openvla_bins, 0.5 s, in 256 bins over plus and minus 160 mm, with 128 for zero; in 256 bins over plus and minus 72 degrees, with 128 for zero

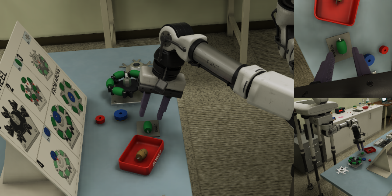R 11 38 1266, -26 81 52, -96 -18 -19, 36. Base. Camera 810, -6 -82 -57

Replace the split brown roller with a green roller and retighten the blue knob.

128 132 131 128 129 127 84 128 128 128
